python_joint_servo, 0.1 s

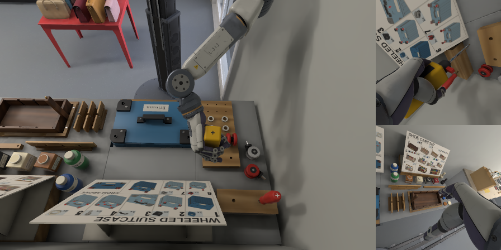R joints 114 10 -87 110 -102 95 -81, 446 68 465, 0 0 -100, 100 0 0, 96, tips 15 -12 123, 21 106 124, 4 106 125, -13 107 122, -28 104 102. L joints -16 81 -6 96 19 -71 1, 391 719 215, -35 86 -36, -87 -16 46, 13, tips 16 -32 123, 26 -80 125, 5 -40 103, -9 -31 91, -20 -35 102. Torso joints 820. Base. Camera 618 762 723, -38 -30 -87, -63 78 1
right.servo_j([1.987, 0.179, -1.515, 1.914, -1.778, 1.660, -1.422])
right.gripper.move(0.096)
right.move_thumb(0.015, -0.012, 0.123)
right.move_index(0.021, 0.106, 0.124)
right.move_middle(0.004, 0.106, 0.125)
right.move_ring(-0.013, 0.107, 0.122)
right.move_little(-0.028, 0.104, 0.102)
left.servo_j([-0.271, 1.405, -0.097, 1.678, 0.328, -1.242, 0.021])
left.gripper.move(0.013)
left.move_thumb(0.016, -0.032, 0.123)
left.move_index(0.026, -0.080, 0.125)
left.move_middle(0.005, -0.040, 0.103)
left.move_ring(-0.009, -0.031, 0.091)
left.move_little(-0.020, -0.035, 0.102)
torso.move(0.820)
base.move(0.000, 0.000, 0.000)

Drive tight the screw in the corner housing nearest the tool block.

right.servo_j([1.987, 0.180, -1.515, 1.918, -1.779, 1.660, -1.419])
left.servo_j([-0.487, 1.436, 0.038, 1.877, 0.311, -1.360, 0.159])
left.gripper.move(0.000)
left.move_thumb(0.018, -0.067, 0.109)
left.move_index(0.024, -0.064, 0.125)
left.move_middle(0.005, -0.032, 0.095)
left.move_ring(-0.008, -0.024, 0.080)
left.move_little(-0.018, -0.036, 0.101)
